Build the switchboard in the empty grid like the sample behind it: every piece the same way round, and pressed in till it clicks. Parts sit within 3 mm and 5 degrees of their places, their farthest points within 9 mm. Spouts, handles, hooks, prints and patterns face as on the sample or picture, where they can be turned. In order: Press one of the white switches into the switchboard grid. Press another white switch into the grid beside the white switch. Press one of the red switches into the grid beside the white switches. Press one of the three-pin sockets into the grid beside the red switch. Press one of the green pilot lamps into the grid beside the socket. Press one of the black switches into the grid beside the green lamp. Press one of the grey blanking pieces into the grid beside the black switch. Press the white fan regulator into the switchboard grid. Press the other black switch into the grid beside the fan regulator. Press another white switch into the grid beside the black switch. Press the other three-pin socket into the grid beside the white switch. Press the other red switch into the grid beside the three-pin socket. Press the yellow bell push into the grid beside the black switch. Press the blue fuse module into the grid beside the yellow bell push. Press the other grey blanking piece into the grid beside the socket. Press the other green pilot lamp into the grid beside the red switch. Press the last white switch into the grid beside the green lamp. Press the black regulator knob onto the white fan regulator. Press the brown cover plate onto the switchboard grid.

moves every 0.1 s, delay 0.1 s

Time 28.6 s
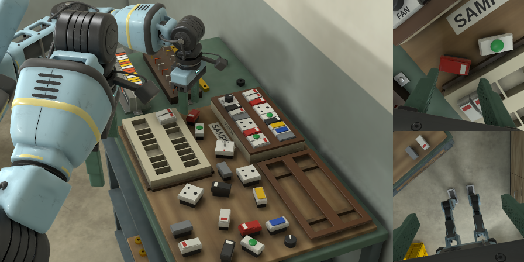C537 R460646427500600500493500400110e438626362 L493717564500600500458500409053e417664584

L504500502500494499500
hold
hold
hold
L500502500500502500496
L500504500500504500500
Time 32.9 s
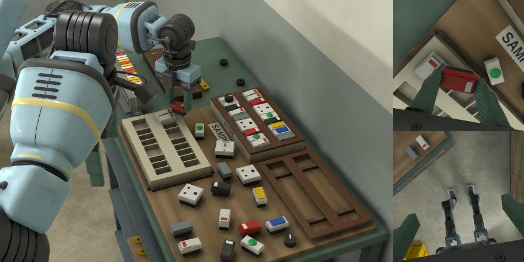C537 R460646427500600500493500400110e438626362 L485712557500600500584500445044e414663586

L493500494501469500500
L493499494500469500500
L493500494500469500500
L493500494500469500500
L494501495500473501500
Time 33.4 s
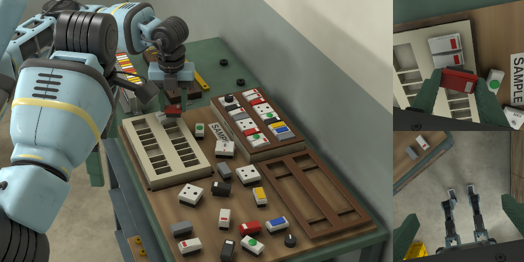C537 R460646427500600500493500400110e438626362 L481712554500600500600500500044e411663587

L495501496500479501500
L498502497500487500500
L499502499500493500500
hold
hold
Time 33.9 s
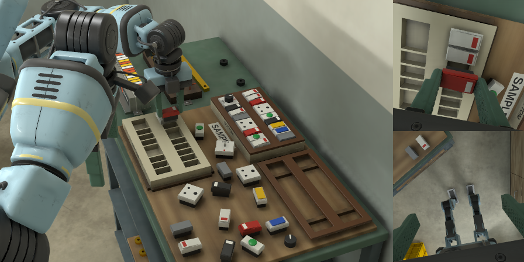C537 R460646427500600500493500400110e438626362 L479713552499600500594500533044e411663588

hold
L500506500
L500512500500500499500
L500513500
L500510499
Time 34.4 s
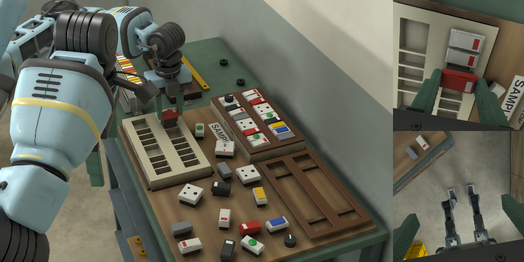C537 R460646427500600500493500400110e438626362 L479716552500600500594500534044e410664588

L500509500
L500510500
L500512500
L500513500
L500513500
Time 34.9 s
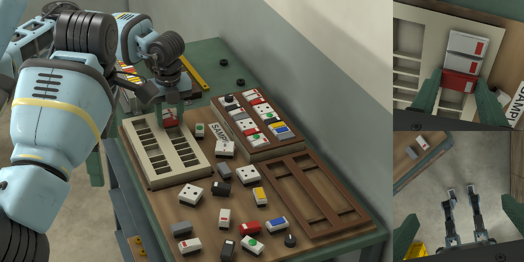C537 R460646427500600500493500400110e438626362 L479721552500600500594500534044e410665588

L500514500
L500516500
L500517500
hold
L500518500
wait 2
L500509500
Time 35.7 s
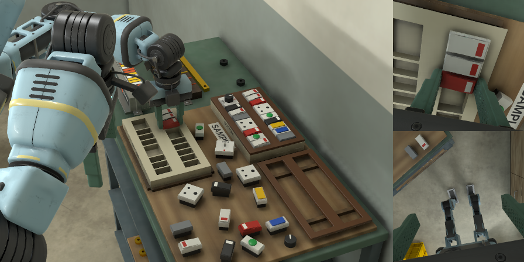C537 R459646427500600500493500400110e438626362 L479722552501600501594499534044e411666588

L500501500499500501512e499495501
L500500500e500497500
Le500498500
hold
L500499500
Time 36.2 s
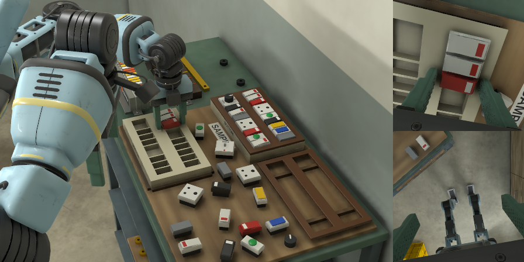C537 R460646427500600500493500400110e438626362 L479722552499600500594501534056e411665588

hold
hold
hold
L500495498
L501490495500502500500
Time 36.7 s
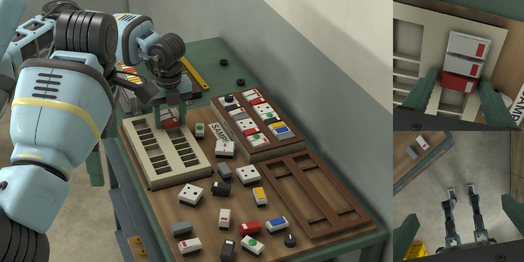C537 R460646427500600500493500400110e438626362 L479722552500600500594500534056e411664588

L504488483500506500500
L507489470500511500500
L510493458500516500500
L512497450500518500500
L513500446500519500500
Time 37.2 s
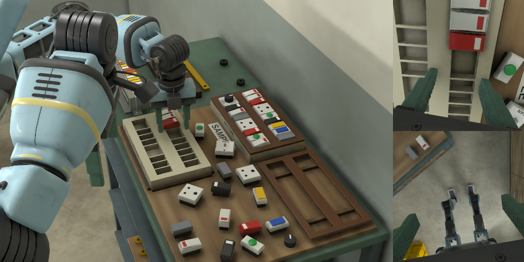C537 R460646427500600500493500400110e438626362 L483717538500600500599500516056e418664584

L513500446500520500500
L513500446500520500500e535498471
L513500446500520499500e534497468
L512500446500520499500e531498468
L512501449500519500500
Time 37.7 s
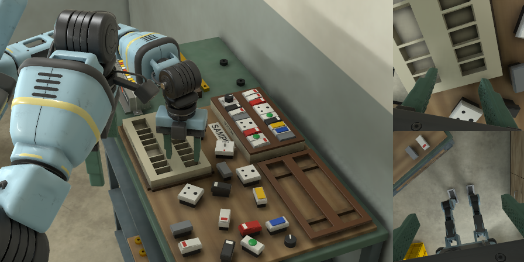C537 R460646427500600500493500400110e438626362 L489717508500600500598500479056e437664569

L511500455500516500500
L509499463499513500500
L505501477499508500500
L502501489500504500500
L501500497
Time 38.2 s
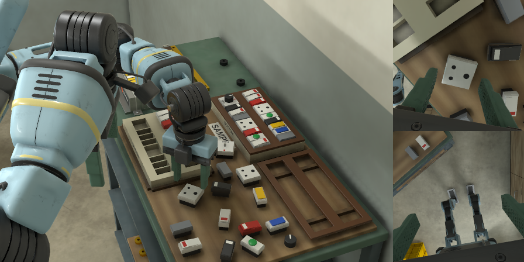C537 R460646427500600500493500400110e438626362 L493717489500600500590500457056e448664553

hold
hold
hold
L499507499499501500500
L499514499499502499500
L499517499500502500500
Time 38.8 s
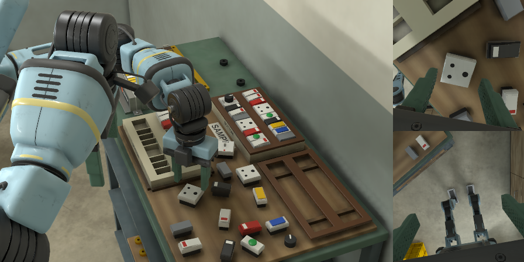C537 R460646427500600500493500400110e438626362 L493718488500600500590500455056e449665552

L500516500
L500513500
L500508500
L500503500
hold
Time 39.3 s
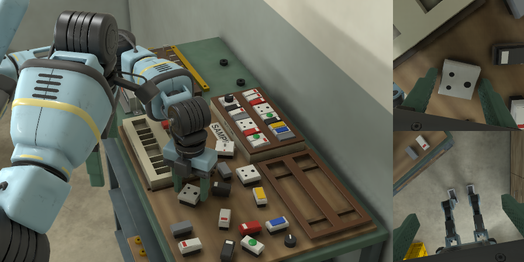C537 R460646427500600500493500400110e438626362 L493725488500600500589500454056e449668552

hold
L500500500500500500460
L500500500500500500460
L500500500500500500460
L500500500500500500490
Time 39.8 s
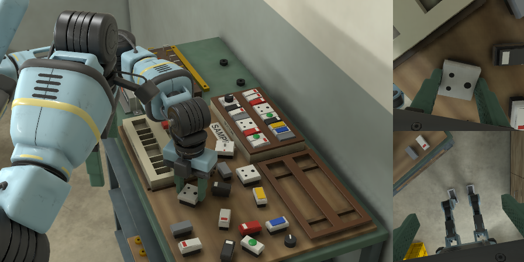C537 R460646427500600500493500400110e438626362 L493725488500600500589500454044e449668552

L500500500500500500490
L500500500500500500490
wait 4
L500494500
L500487501
L500476506500498499500
L499469515500494500500
L497474530500488500500
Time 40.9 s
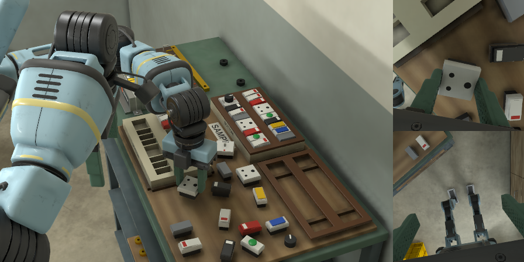C537 R460646427500600500493500400110e438626362 L493718490501600500590499456044e448666553

L495485543500482500500e479491530
L493495550500479501500e475495532
L492499552500478501500e473498531
L491501553500477500500
L489501552501478500500
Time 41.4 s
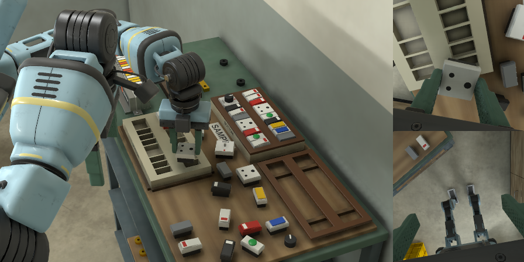C537 R460646427500600500493500400110e438626362 L490712514500600499599500490044e437662568

L487499551501478500500
L486500548500478500500
L487500542500481500500
L489501533500485501500
L493502521500491501500
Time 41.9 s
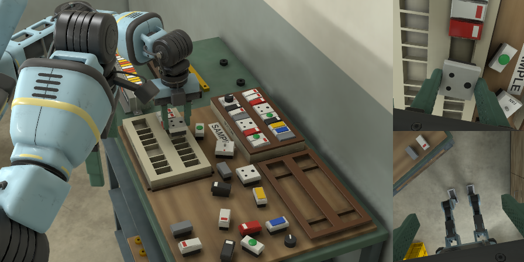C537 R460646427500600500493500400110e438626362 L484712539501600500596499528044e420663582

L497502511500495500500
L499501504
hold
hold
L501506499
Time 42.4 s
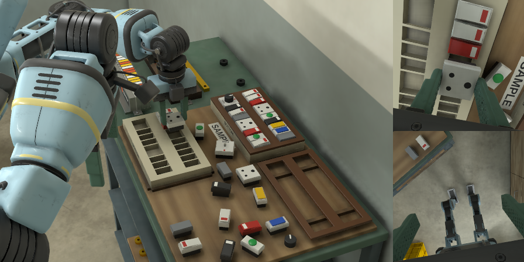C537 R460646427500600500493500400110e438626362 L482713544500600500594500534044e416663585

L501512499
L500513500
L500510500
L500509500
L500510500
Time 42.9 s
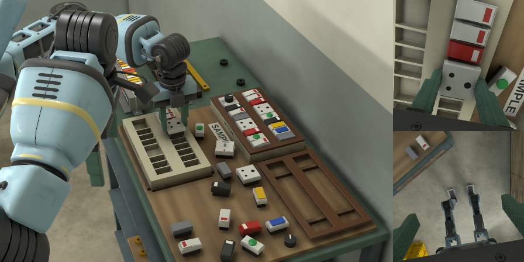C537 R460646427500600500493500400110e438626362 L483718544500600500594500534044e416664585

L500512500
L500514500
L500517500
L500519500
L500520500
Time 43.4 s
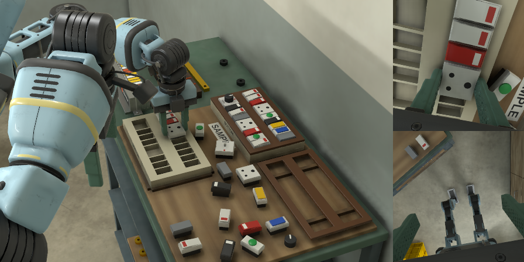C537 R460646427500600500493500400110e438626362 L483721544501600500594499534044e416666585

L500517500
L500517500
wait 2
L500509500e499498501
L500502500501500501512
L500500500
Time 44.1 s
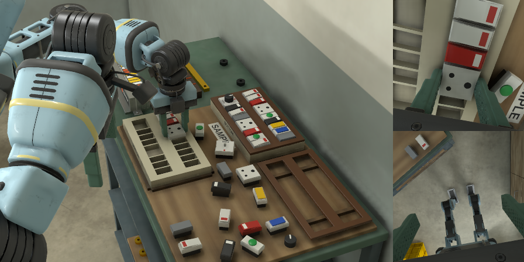C537 R460646427500600500493500400110e438626362 L483722544501600500594499534044e416665585

hold
hold
hold
hold
hold
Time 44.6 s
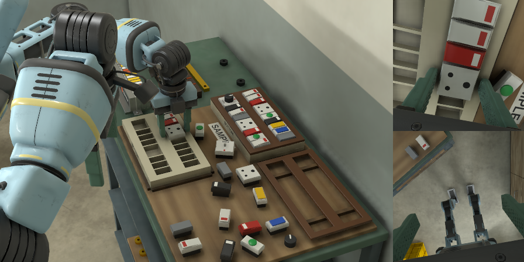C537 R460646427500600500493500400110e438626362 L483722544500600501594500534056e417665585

L500495500500501500500
L500490500500503500500
L503487501499509500500
L505488502500517500500
L507492503500524500500
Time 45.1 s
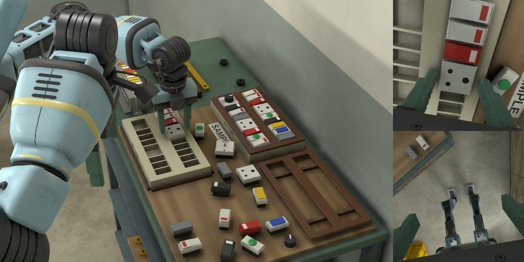C537 R460646427500600500493500400110e438626362 L483719544500600500596500528056e417664585

L508497503500528500500
L509500503500530500500
L509501503500531500500
L509501503500531500500
L509500503500531500500e505497497
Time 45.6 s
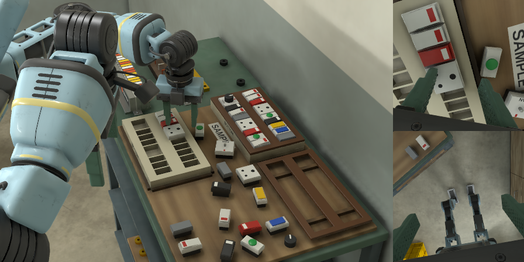C537 R460646427500600500493500400110e438626362 L487717545500600500598500478056e420664583

L509500503500531499500
L508500503500530499500
L508500503500530500500
L509500503500531500500
L509500503500531500500
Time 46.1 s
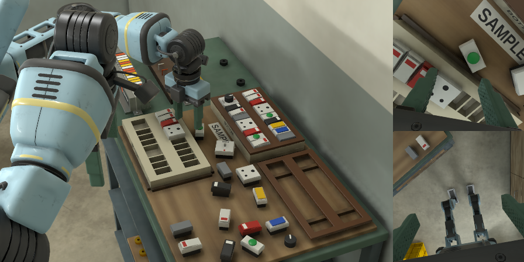C537 R460646427500600500493500400110e438626362 L492717547500600500570500429056e422664581

L509500503500531500500
L508500503500530500500
L508501503500529500500
L507500502500526499500e504497497
L506500502500521499500
